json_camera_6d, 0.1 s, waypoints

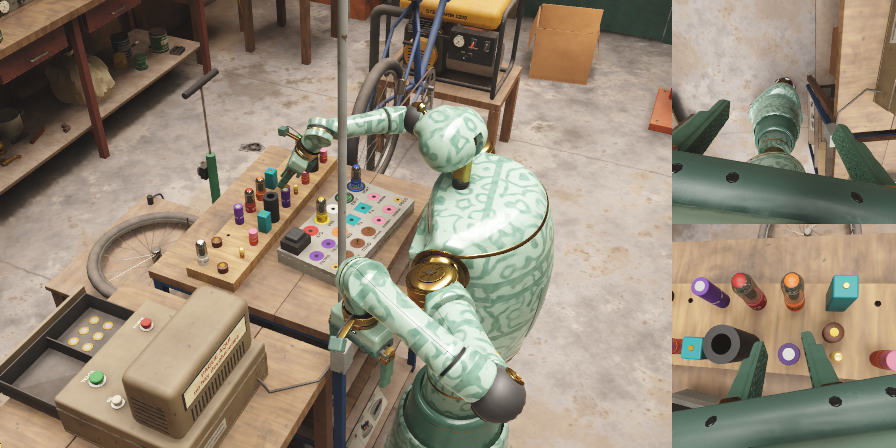R -154 -130 2142, -53 59 61, 18 -62 76, 38. L 45 255 1352, 0 77 64, -72 -44 53, 110. Base. Camera 1390, 0 -77 -64
{"right": {"position": [-0.154, -0.130, 2.142], "rotation": [-0.828, -0.515, -0.221, 0.184, -0.622, 0.761], "gripper": 0.038}, "left": {"position": [0.045, 0.255, 1.352], "rotation": [-0.693, 0.463, -0.552, -0.720, -0.442, 0.534], "gripper": 0.110}, "base": [0.000, 0.000, 0.000]}

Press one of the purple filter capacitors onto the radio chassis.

{"right": {"position": [-0.154, -0.106, 2.162], "rotation": [-0.830, -0.507, -0.233, 0.168, -0.625, 0.763], "gripper": 0.038}, "left": {"position": [0.045, 0.255, 1.352], "rotation": [-0.694, 0.463, -0.552, -0.720, -0.442, 0.534], "gripper": 0.110}, "base": [0.000, 0.000, 0.000]}
